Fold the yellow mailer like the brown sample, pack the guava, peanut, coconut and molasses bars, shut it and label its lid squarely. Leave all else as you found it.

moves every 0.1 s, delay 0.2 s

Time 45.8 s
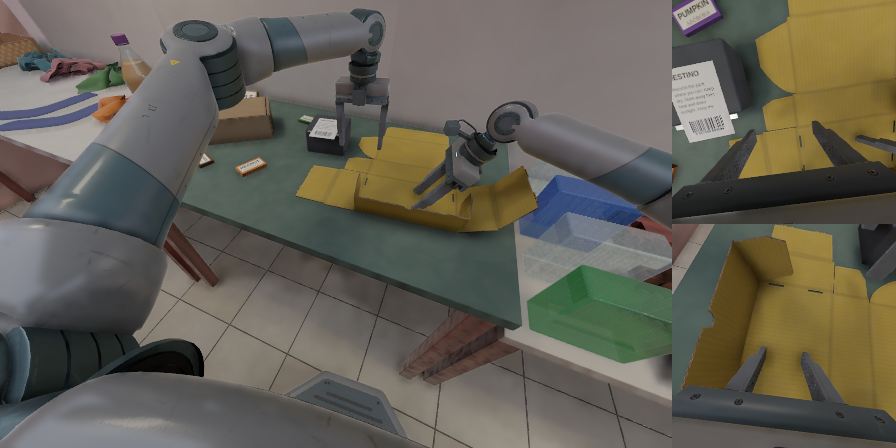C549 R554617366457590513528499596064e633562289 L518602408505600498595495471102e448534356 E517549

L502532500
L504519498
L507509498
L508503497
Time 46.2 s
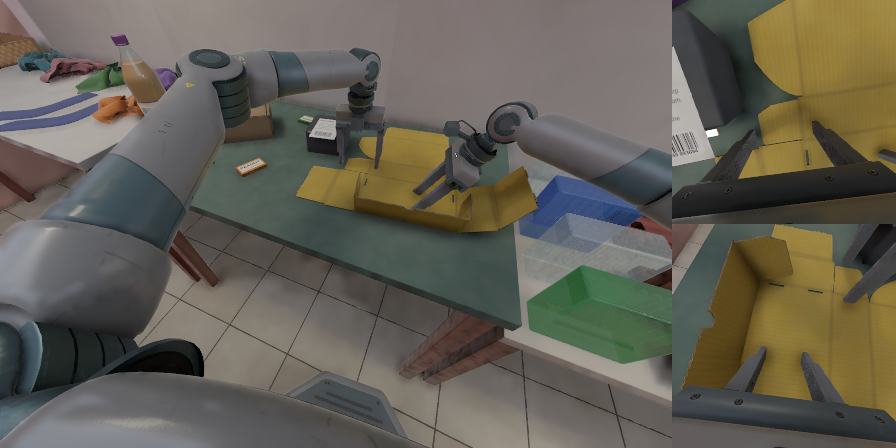C550 R554618366457590513528499596064e633562289 L518618408505600498595495471102e448543357 E517549

L508500497
L507500497
L505499498
L505497498
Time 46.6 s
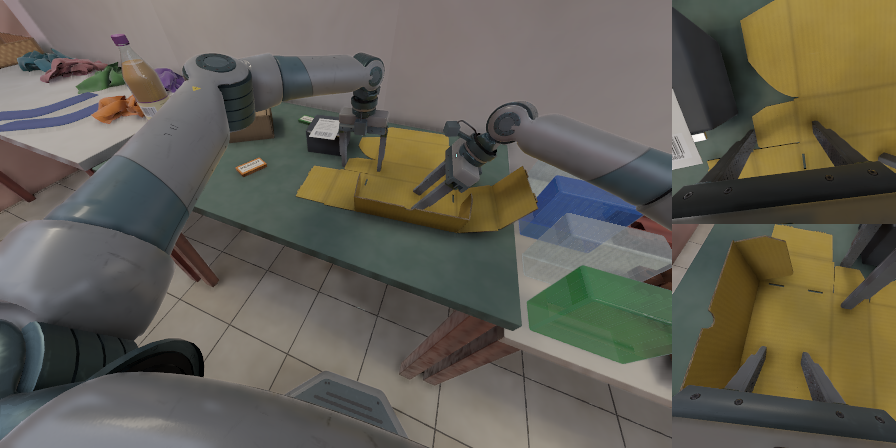C549 R554618366458590513528500596064e633562289 L520619408504600499596496471103e450544357 E517549

L505494498
L505490498
L505486498
L506484497
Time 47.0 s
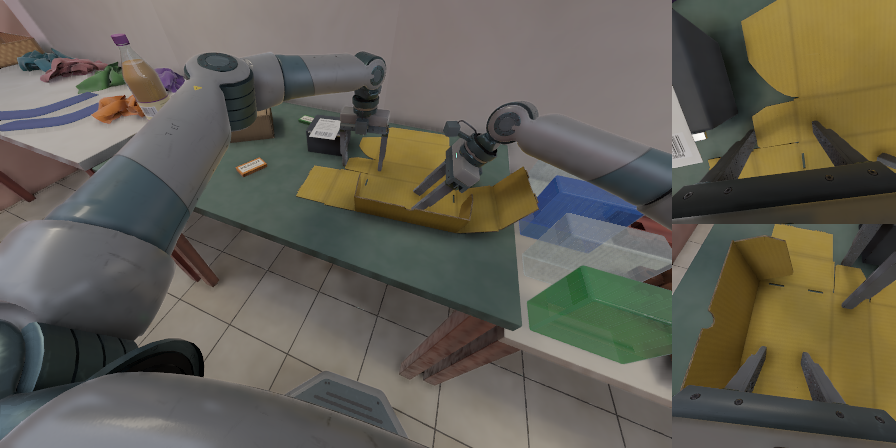C549 R554618366458590513529500596064e633562289 L520618408504600499596496471103e450544357 E517549

L508482497
L510482496
L512482496
L513483495
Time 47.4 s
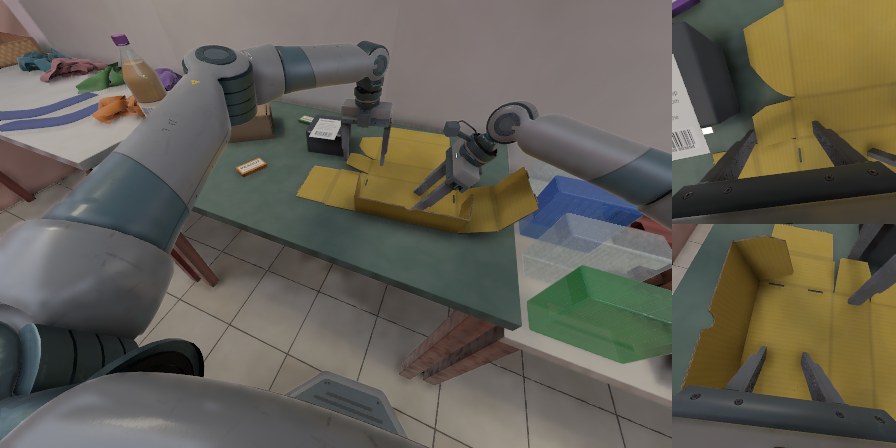C549 R554618366458590513529500596064e633562289 L521613407504600499596496471103e451541357 E517549

L512486496e509493497
L497497500e498497500
L482509505
L479525506
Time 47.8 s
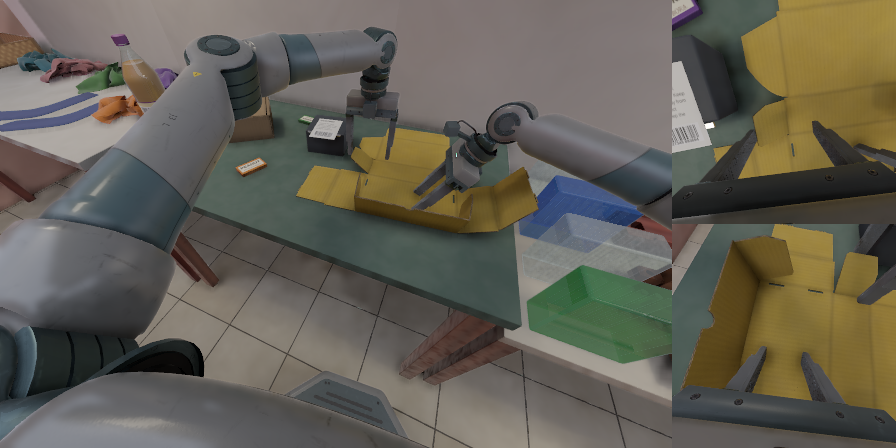C549 R554618366458590513529500596064e633562289 L524607406504600499596496471103e454538356 E517549

L488533503
L501527499
L509512497
L511495497
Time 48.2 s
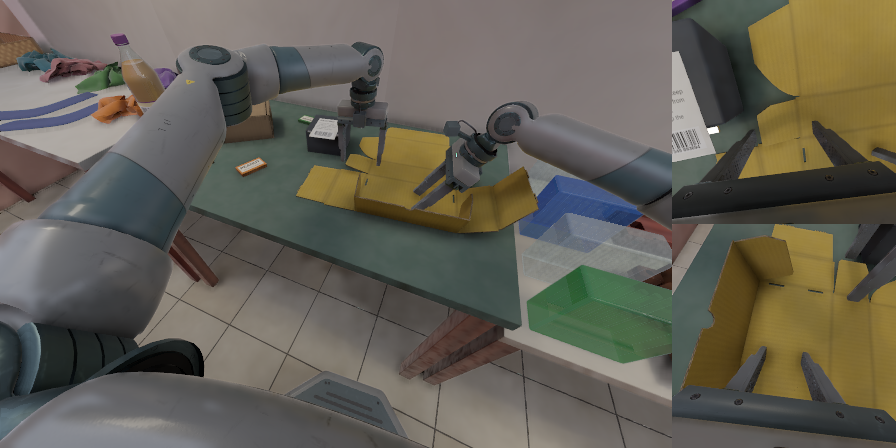C549 R554617366458590513529500596064e633562289 L519616408505600498595495471102e449541357 E517549

L510486497500500500487
L509480497
L513479495500501499485
L514480495e511489497
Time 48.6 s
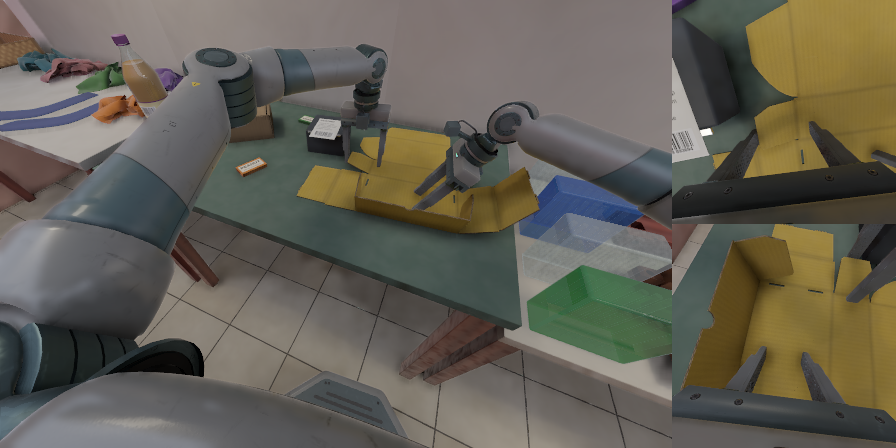C549 R554618366458590513529500596064e633562289 L521615408504600499596496471091e451542357 E517549

L518483493499500498485e513491497
L520486493498500497500
L523491493498500495487
L523492493499500495500
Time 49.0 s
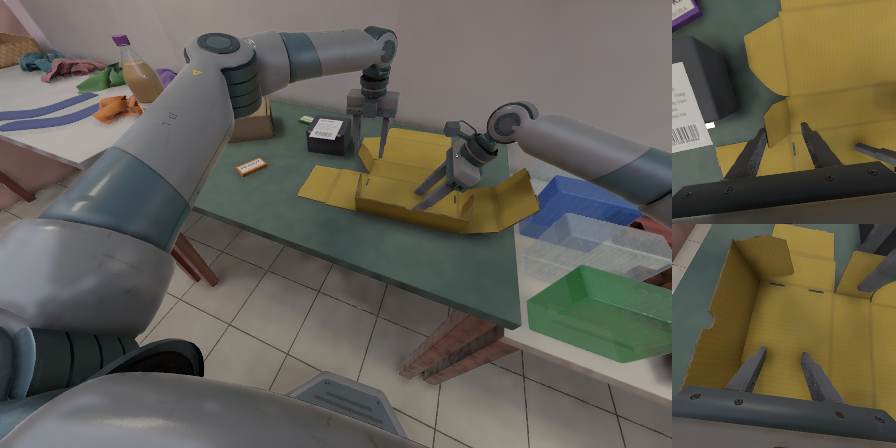C549 R554617366458590513529500596064e633561290 L525606406504600499595496470062e454537356 E517549

L524495492499500494486
L523501492498500495500
L523507493498500495500
L523515493498500495500
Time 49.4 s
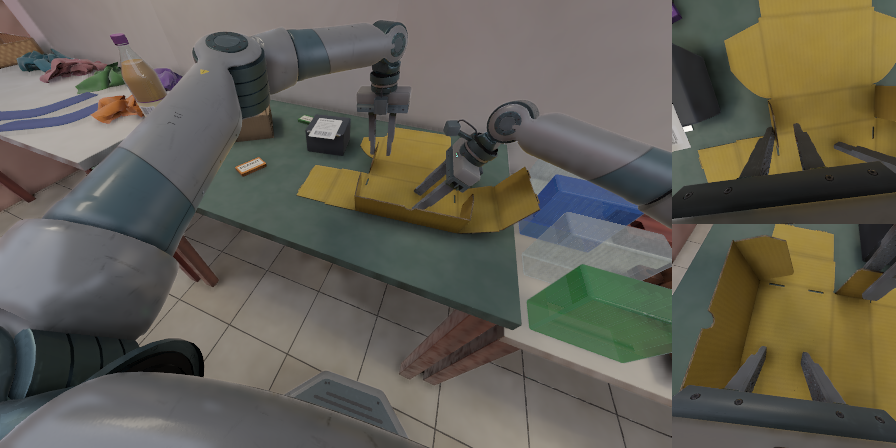C549 R554617366458590513529500596064e633561289 L534603403510599497595489470036e458537355 E517549

L522521494499500495500
L518529495e510516500
L514531496
L508524497
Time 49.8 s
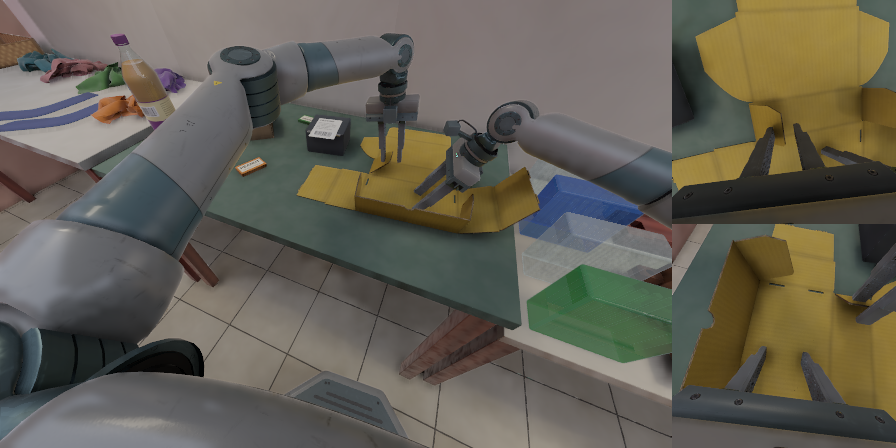C549 R554617366458590513529500596064e633561289 L542609401516599495594483470036e461541356 E517549

L503509499
L498481501
L495460502500501499507
L490445503502508500500
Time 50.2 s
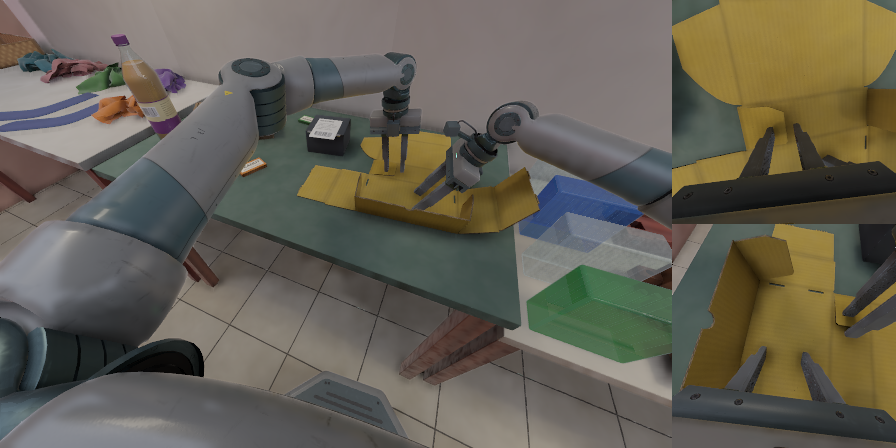C549 R554618366458590513529500596064e633561289 L545616400516599495594483470036e464545355 E517549

L487446504504518500513e498474497
L485463506506531501500e497481496
L483482508508541501513e495491499
L482495508509546501500e491499501
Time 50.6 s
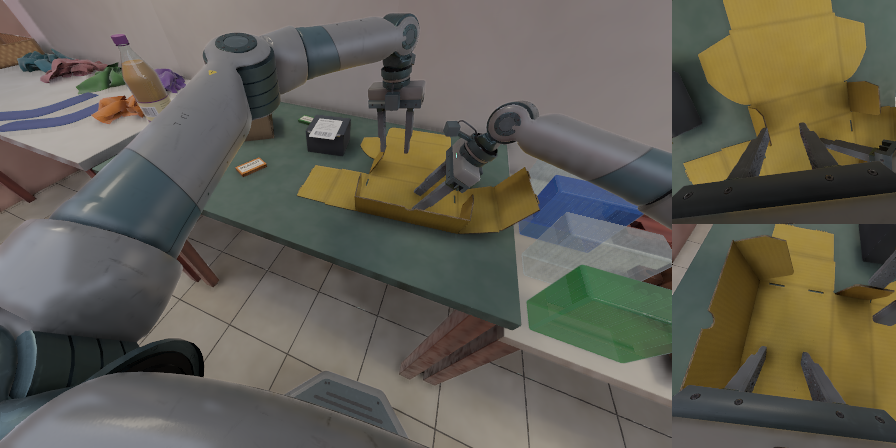C549 R554618366458590513529500596064e633561289 L541598401516599496589484457056e462537355 E517549

L482499509509548501513e489502501
L482501508510548501500e486502502
L483502508510548501513
L483502508510548500500
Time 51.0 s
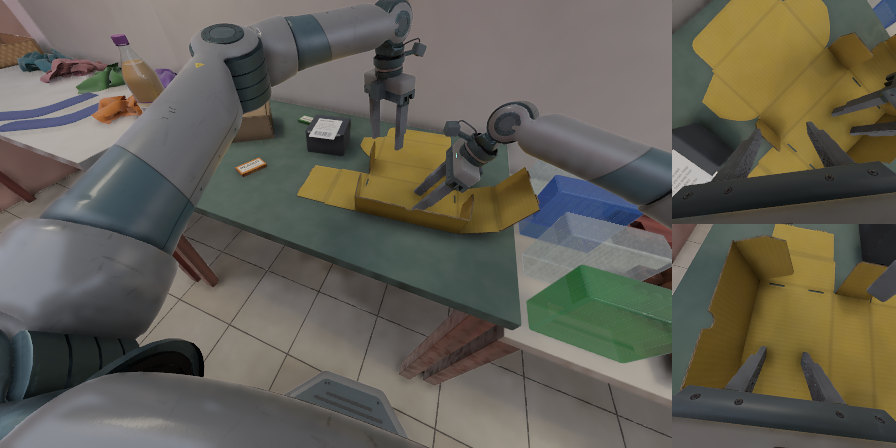C549 R554617366458590513529500596064e633561289 L536595404514599499557491418082e458534355 E517549

L484505508509547500507
L485518506508540501500
L489531504506530501500e486518503
L493538501504518500500e490519504
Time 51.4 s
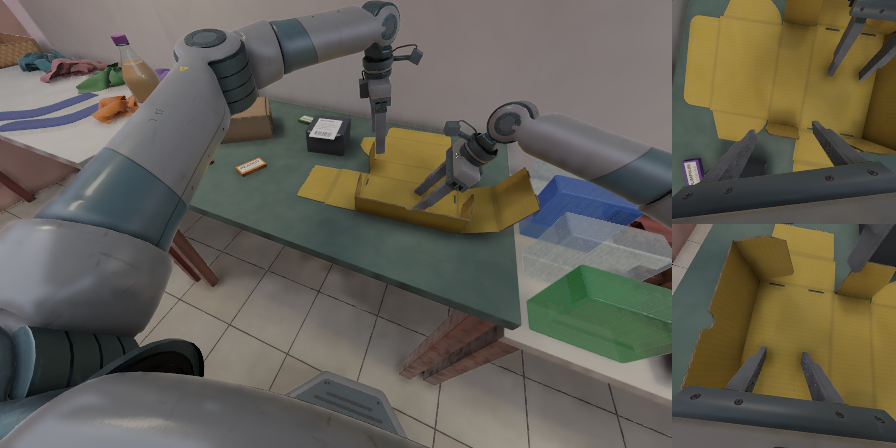C549 R554617366458590513529500596064e633561289 L529596407514599503493504400102e451536356 E517549

L497537499
L499524499
hold
hold
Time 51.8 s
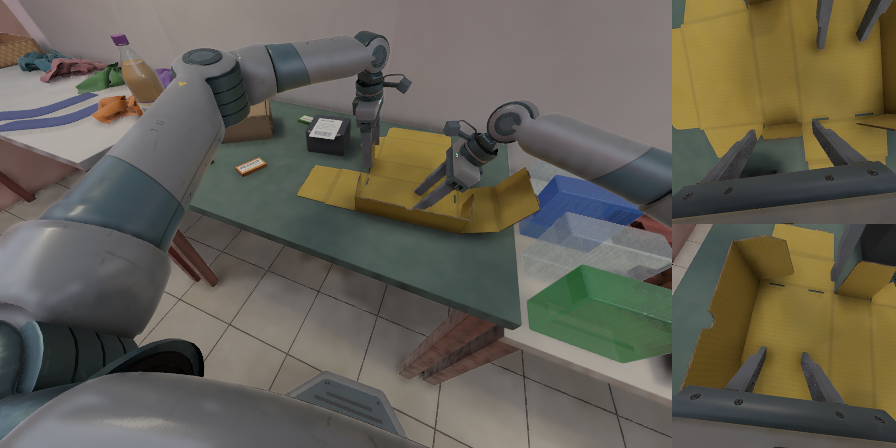C549 R554617366458590513529500596064e633561289 L527609407514599505471509405102e446542357 E517549

L500500500
hold
hold
hold
L499501501
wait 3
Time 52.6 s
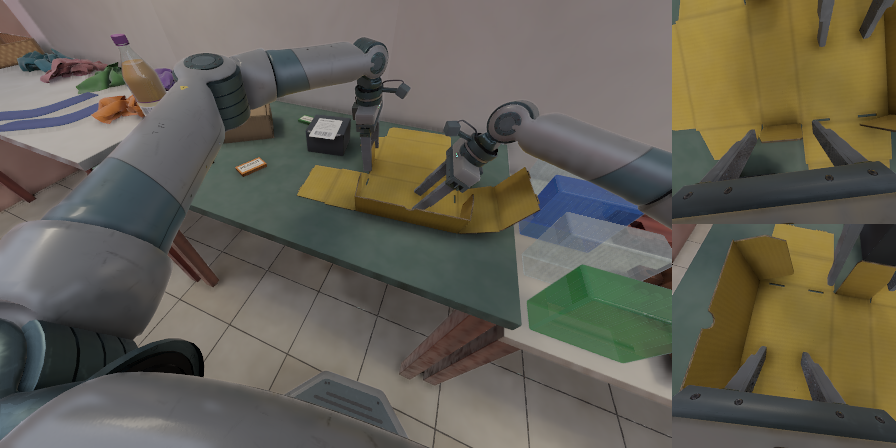C549 R554617366458590513529500596064e633561289 L527610408515599505471509405102e446544357 E517549

L500502495500501500500
L501504489500502500500
L500504487
L498501489
L497498489
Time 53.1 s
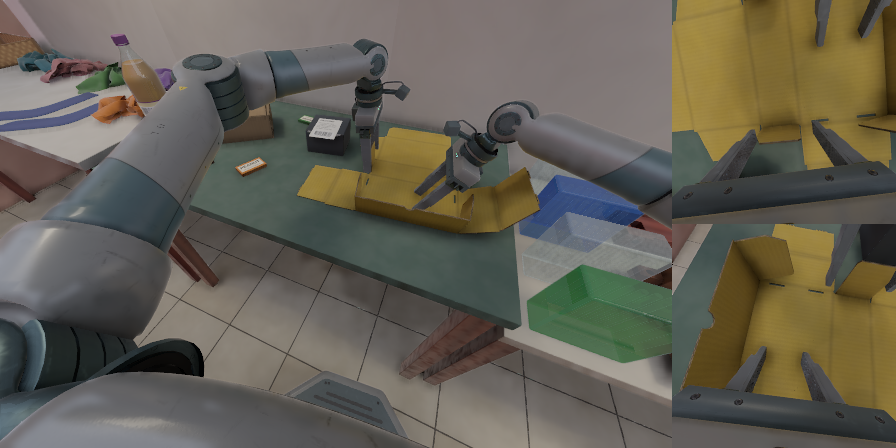C549 R554617366458590513529500596064e633561289 L527611406515599505470509405102e445544358 E517549

L497495489498500501500
L497489487495501502500
L496484485491501503500
L495481484488502504500
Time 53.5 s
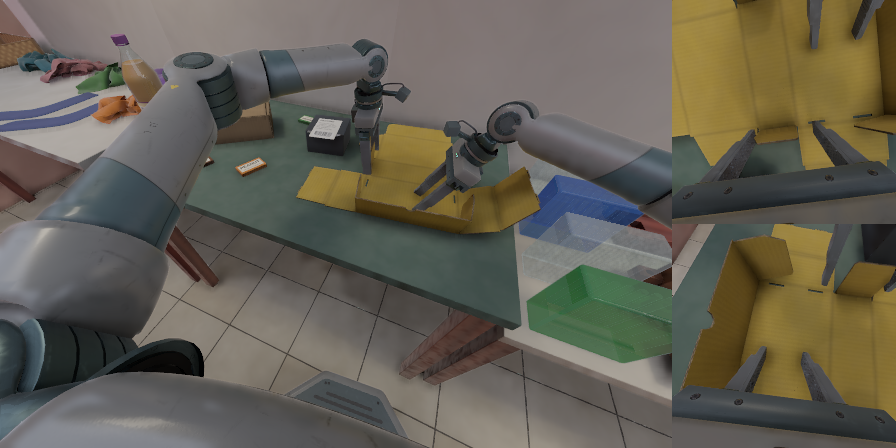C549 R554617365458590512528500596064e633561289 L527610404515599506470511405103e442543357 E517549

L494480482486502504500
L493481480485502504500e516492498
L492483477486502504516
L492488475490501504500
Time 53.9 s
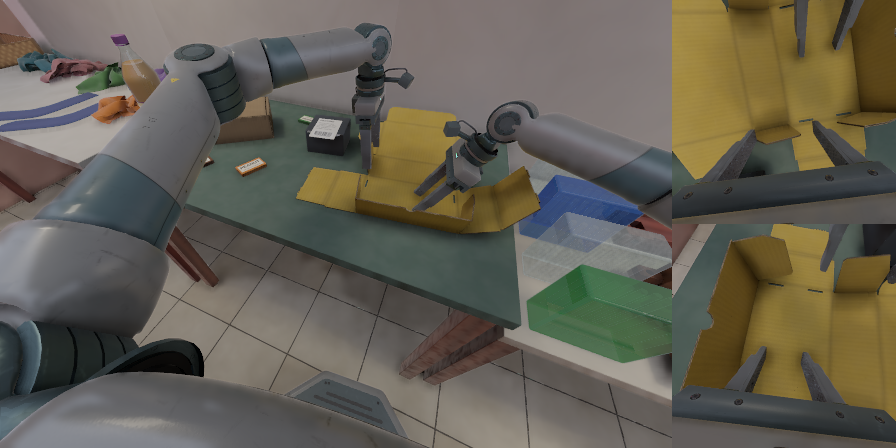C549 R554617365458590512527500596064e633561290 L525603399511599496469500405103e445540357 E517549

L491493476
L493498482496500502500
hold
hold
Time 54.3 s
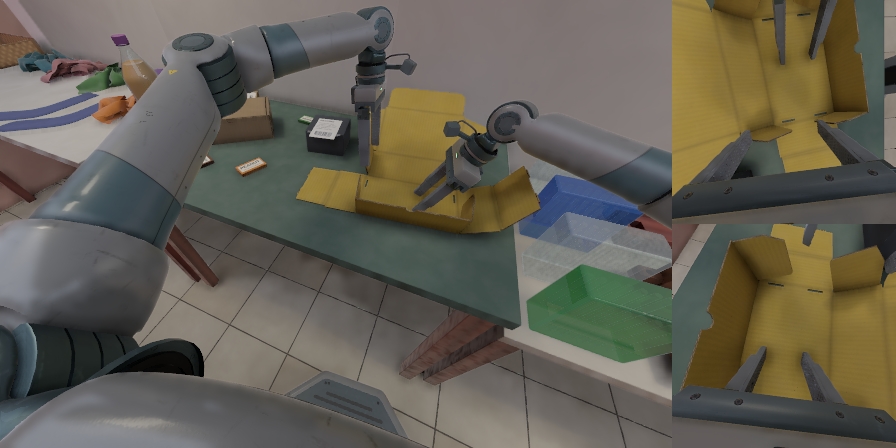C549 R554617365458590512527500596064e633561290 L523597393508599486468489406120e445537357 E517549

hold
L497503492497499501494
L495501486497497501508
L492501478496497501500
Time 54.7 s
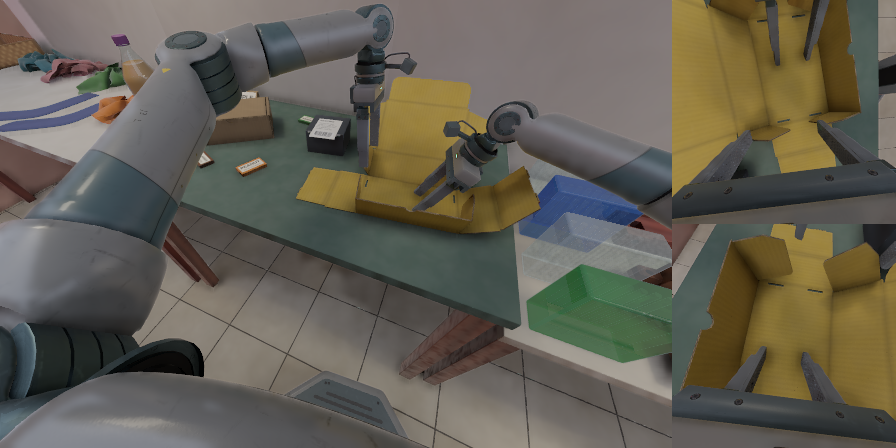C549 R554617366458590512527500596064e633561290 L522596390508599485468489406120e444537357 E517549

L491500474
L491502472495500501500e485500499
L492505475
L494507480499499501500
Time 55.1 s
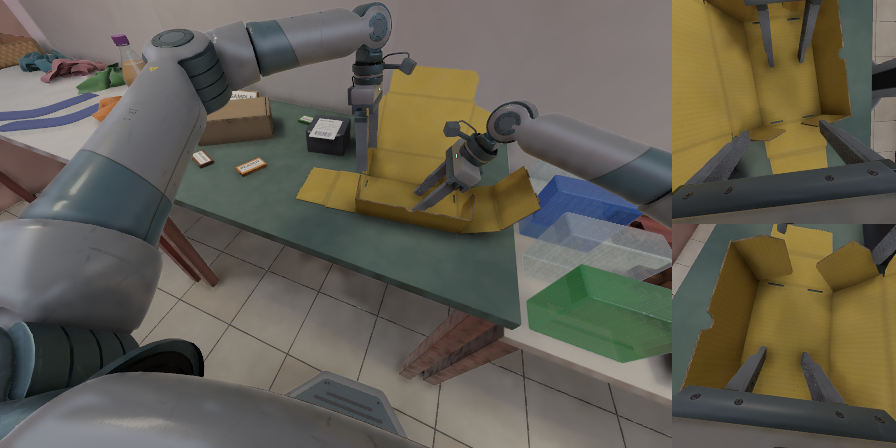C549 R554617366458590512527500596064e633561290 L521595386508599486470489405128e439536357 E517549

L495509485504499501500
L497510490507499500500
L498510495508499498500
L500508498506499498500
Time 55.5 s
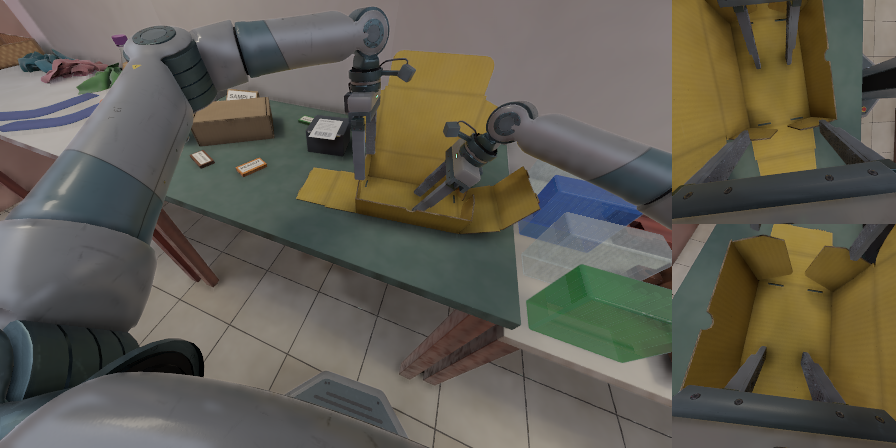C549 R554618366458590512527500596064e633562290 L518596377508599488471491405128e433535356 E517549

hold
L500505499499500500496
L500505500
L499505500499499501493
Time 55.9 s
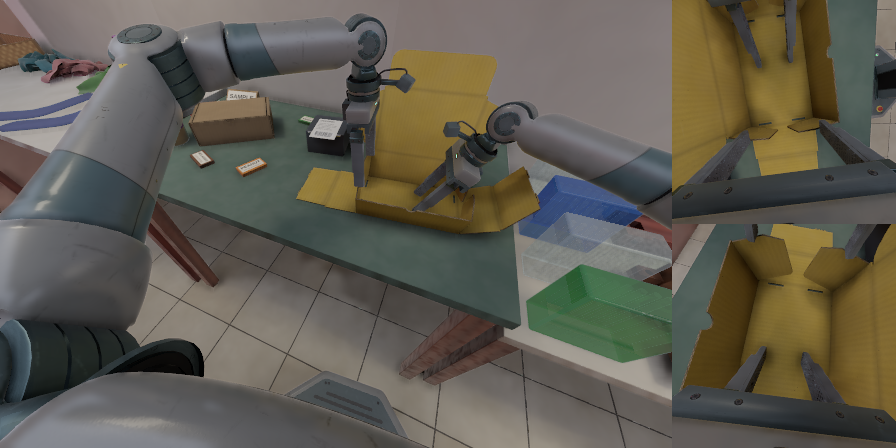C549 R554618366458590512527500596064e633562290 L518597376510599497471500404128e429535356 E517549

L499505501
L500506501500500500487
L500507501500500500500
L501507501499500500486
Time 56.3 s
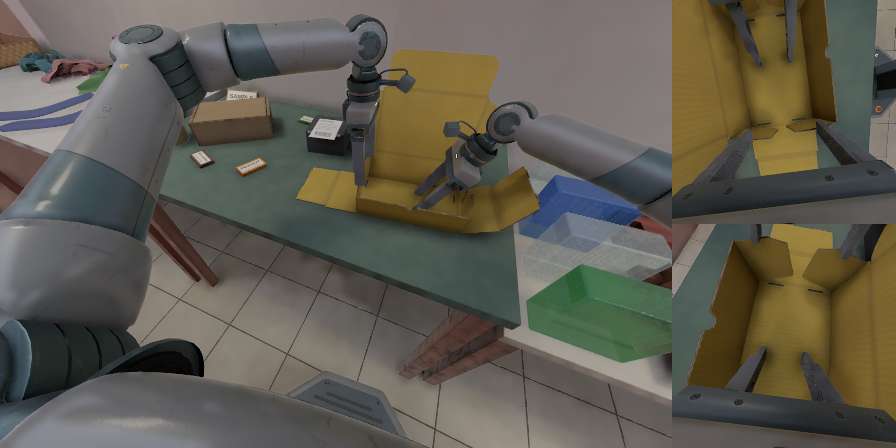C549 R554618366458590512527500596064e633562290 L518597376510599496472499404117e430535356 E517549

L501508501
L502508501499500500488
L503510501
L503510500500500500490
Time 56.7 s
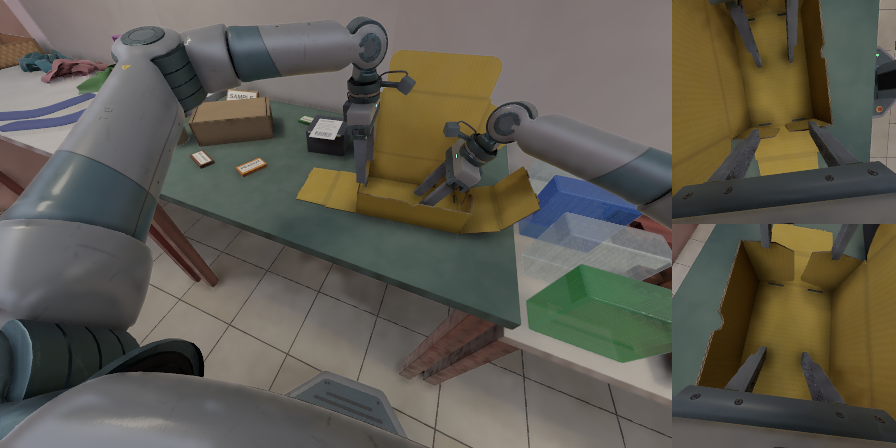C549 R554618366458590512527500596064e633562290 L518598376510599497472499404090e430535356 E517549

L503511501
L503510500
L502510500
hold
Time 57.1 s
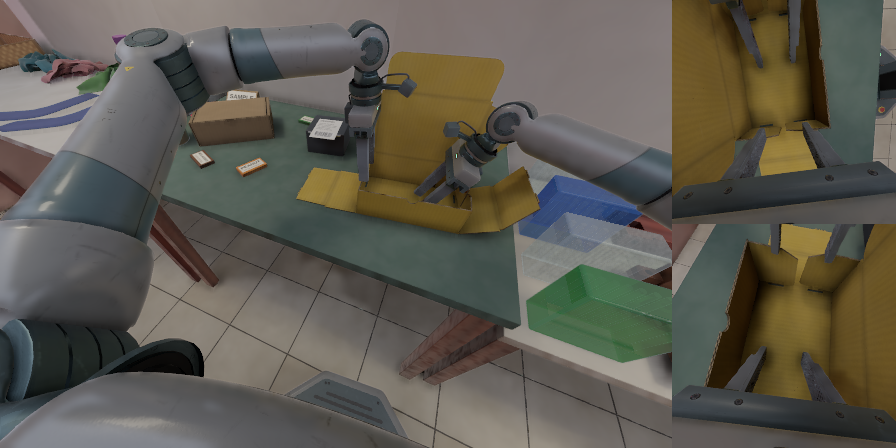C549 R554618366458590512527500596064e633562290 L519599377510599498472500404067e431536356 E517549

hold
hold
R506498497499501499486
R513476495499501499467e507483494
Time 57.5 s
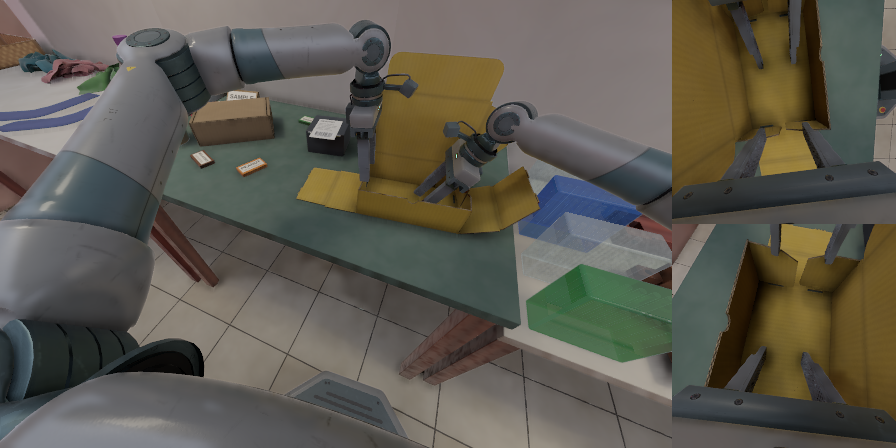C549 R554618366458590512527500596064e633562291 L520599377510599498472501404067e431536357 E517549

R521451493
R524431492500502500488
R530432491496511500500
R535442490491523500500e512464483
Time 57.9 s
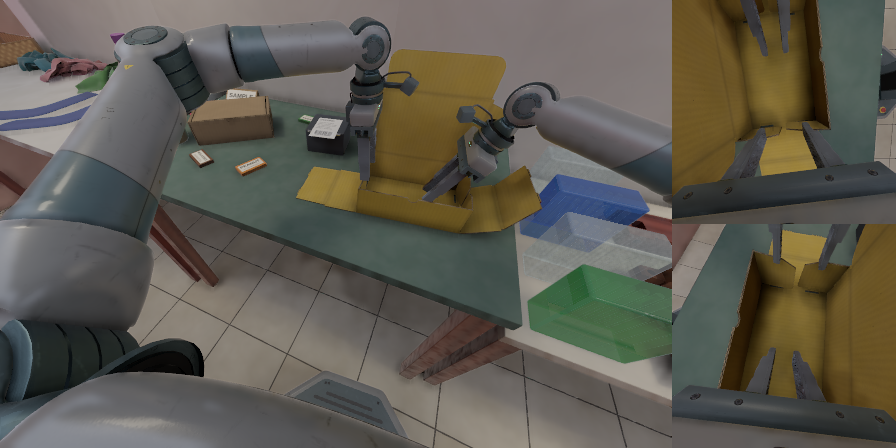C549 R558610364459591512528500596031e635556287 L520598376510599498472501404066e431535355 E517549

R539459490487534500500e512469482
R539474490485541500500e512475481
R538484490483544501500e510481483
R538486490483545501500
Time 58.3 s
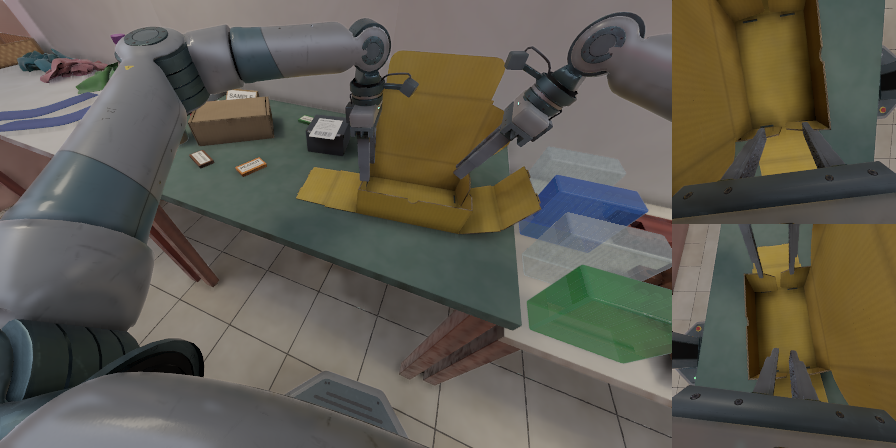C549 R572587360463592514556510582020e640544281 L520599376510599498472501404067e431535356 E517549

R538486490483545500500
R538486489483545500500
R538487489482545501500
R541489488483544503500e507488485
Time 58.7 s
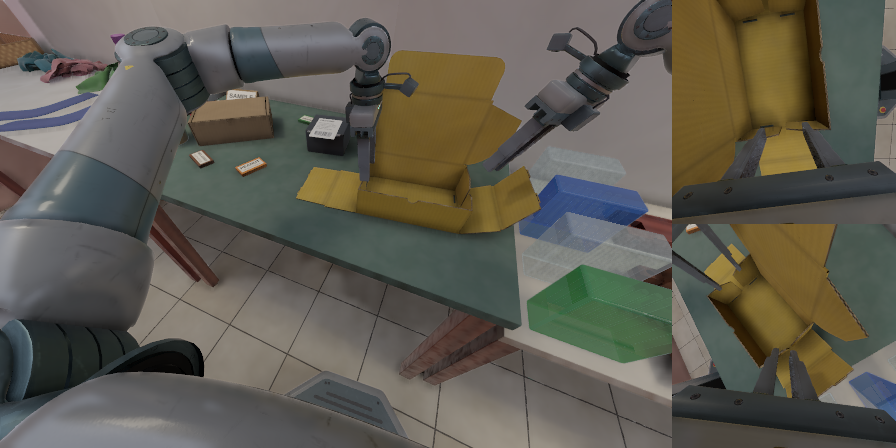C549 R586582356470594513590524535020e644537274 L520599376510599498472501404067e431535356 E517549

R547498486487536510500e516502474
R552507484493525517500e524517464
R550515485499514521500
R541515488503506520500
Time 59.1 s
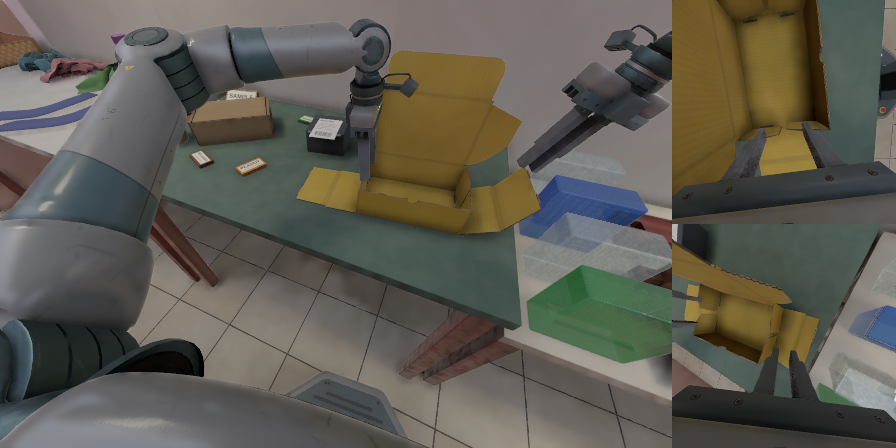C549 R602579351468594510592533481020e648533267 L520599376510599498472501404067e431535356 E517549

R524511493
R510504497502500505500
R500500500
hold
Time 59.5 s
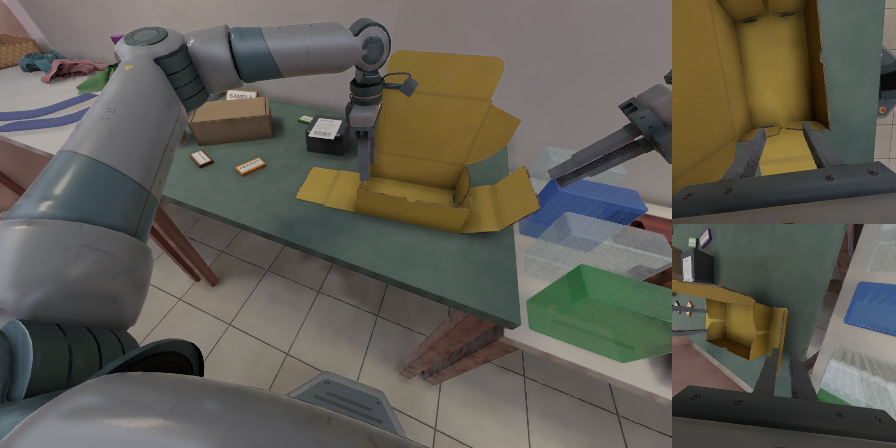C549 R615584348450585516581553475020e655543254 L519599376510599498472501404067e430535356 E517549

hold
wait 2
R498500501
R497500501
hold
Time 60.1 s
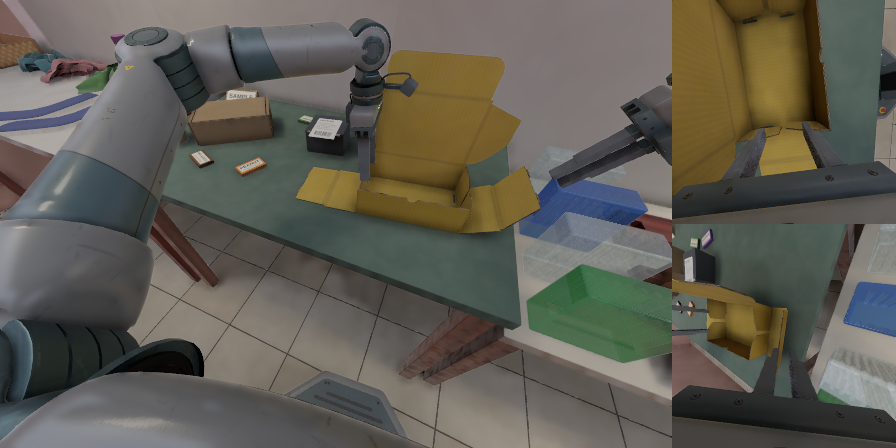C549 R616584347450585516581553475020e655544254 L520599376510599498472501404067e431535356 E517549

hold
hold
R504520499502500507500
R506541499503499513500
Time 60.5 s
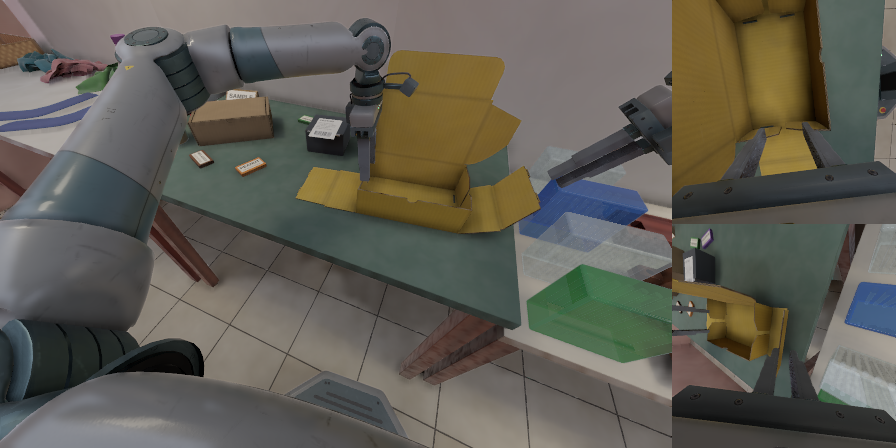C549 R615584348450585516581553475020e655544254 L520599376510599498472501404067e431535356 E517549

R498554501503500513500e505534493
R483550506 Le502503501
R474534508
R473515508501500500509
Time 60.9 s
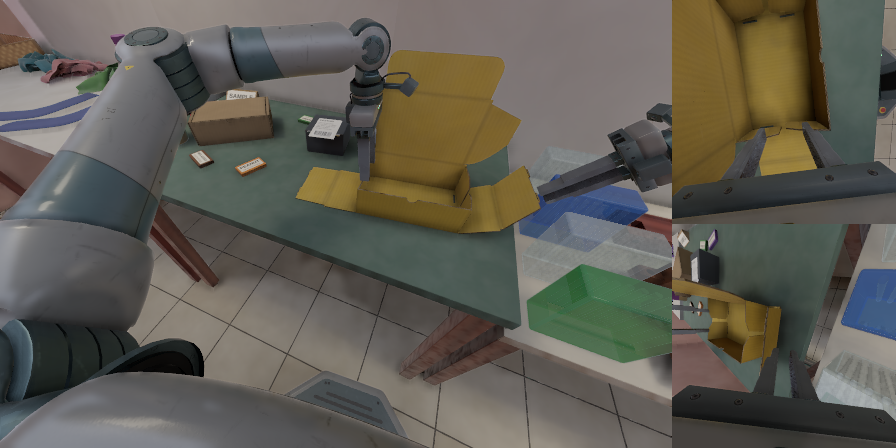C549 R616596348440578518575563477020e657552251 L520599376510599498472501404066e430535356 E517549

R475496507500500500500
R475481507500500500509
R471476508
R466477509500500500510
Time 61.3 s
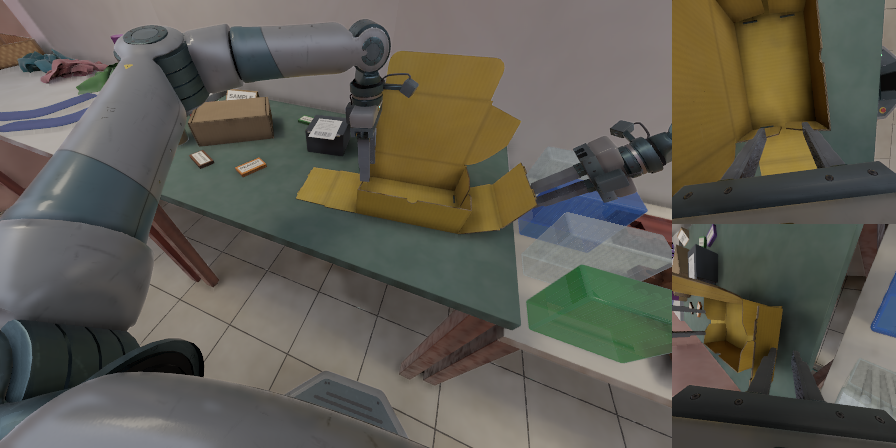C549 R606603351438577518573564478038e656556253 L520599376510599498472501404066e430535356 E517549

R462484511
R460490512500500500508
R460498512e490495520
R462503510500500500507e490499520
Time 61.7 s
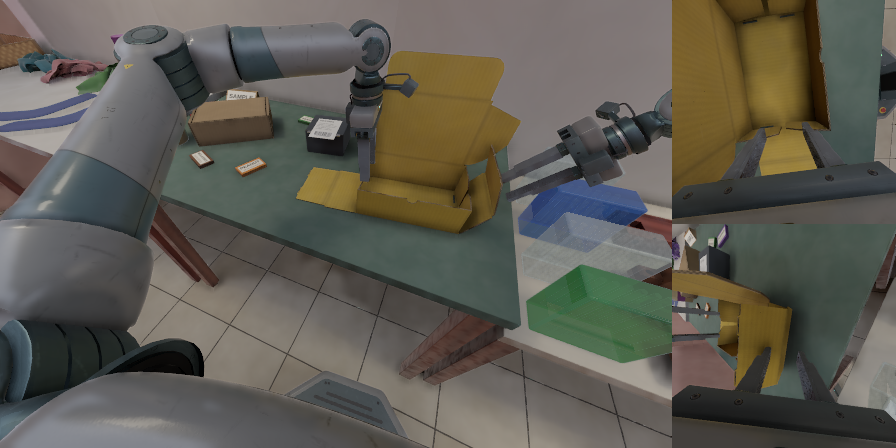C549 R594596354439577518573564478056e654553258 L520599376510599498472501404066e431535356 E517549

R466507509e491501517
R471510508500500500495
R477513506500500501500
R482515505500500501491
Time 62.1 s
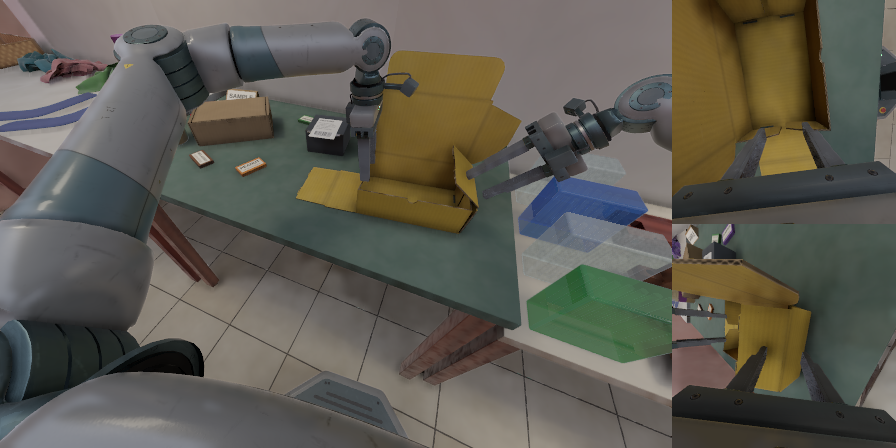C549 R581597358439577519574564478059e651551265 L520599376510599498472501404066e431535356 E517549

R490515503500500499500
R497514501499500495482
R501512499497500490500
R502506499496499487490
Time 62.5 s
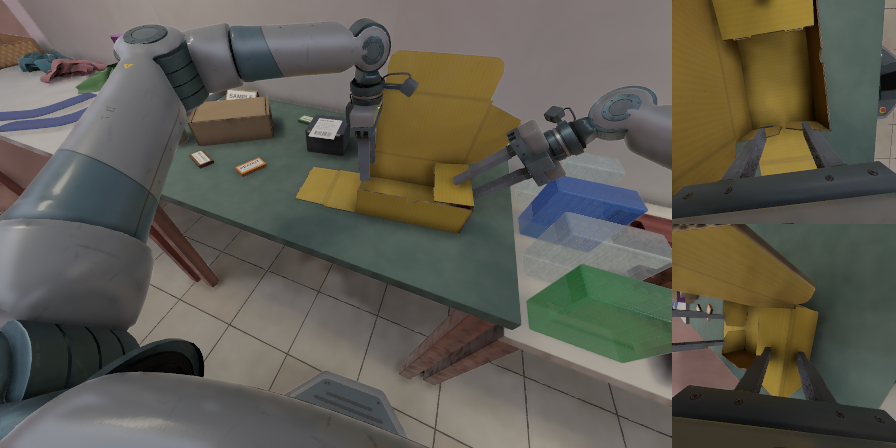C549 R577601360439577519574564477037e649553268 L520599376510599498472501404067e431535356 E517549

R504504498495499484490
R504502499495500483496
R504502499496500488500
hold
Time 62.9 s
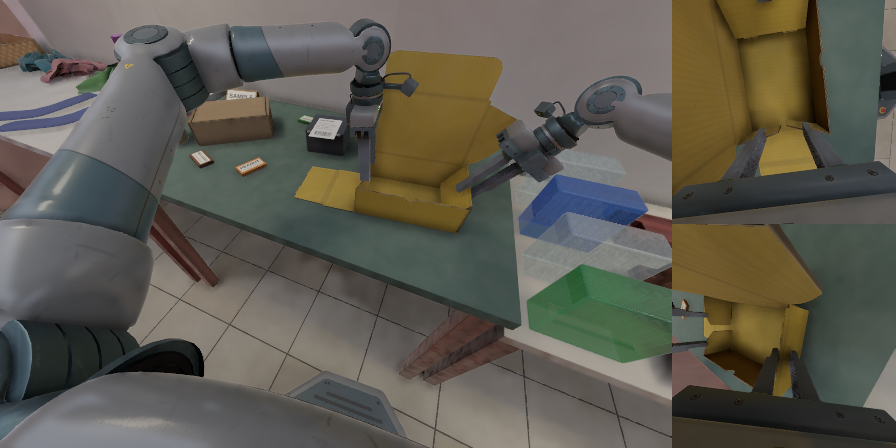C549 R578603359452587514583550475020e647549272 L520599376510599498472501404067e431535356 E517549

R503502499499500498500
hold
hold
L507493497498500496496
L520481494496500491481
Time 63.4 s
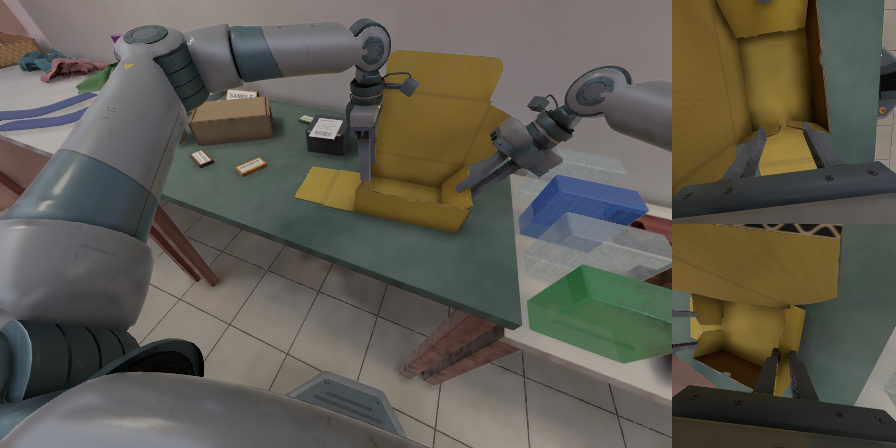C549 R578603359459590512587543474020e645545275 L520599376511599497472501404066e431535356 E517549

L546482487494500481500e506512503
L568491480493501474500e511523505
L577505477494501478500e526527506
L576511477496500487500e545522505
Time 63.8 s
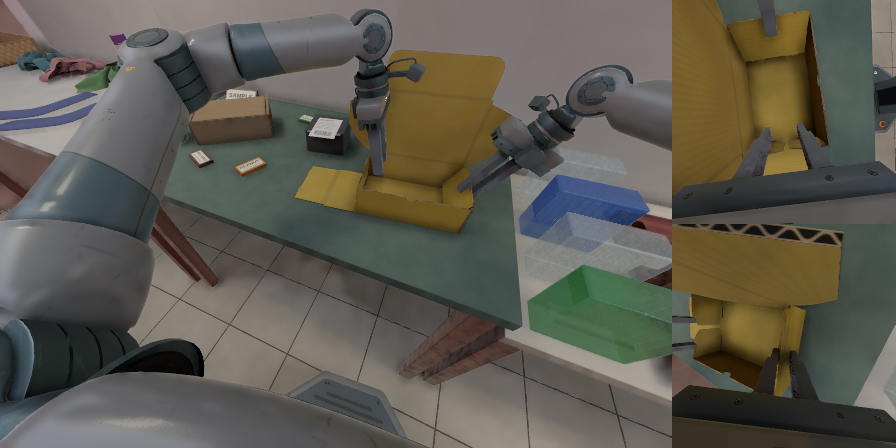C550 R578603358459590512587543474020e645545274 L531594373525596492472500404047e431536355 E517549

L566512480e551512502
L554513483500500498500e548510500
L535518489e531510499
L521526493
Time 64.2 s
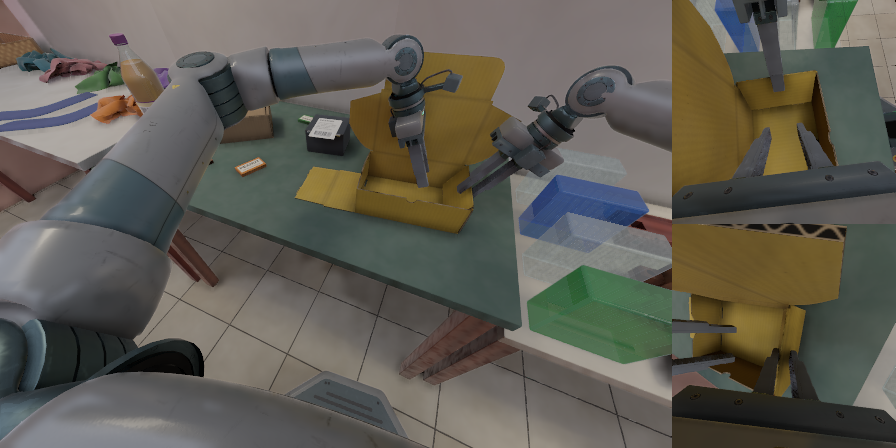C550 R578603358459590512587543474020e644545274 L556598365539591487471499404047e444543357 E517549

L514530495
L515528495
L518522494
R500501499500500501505 L518517494
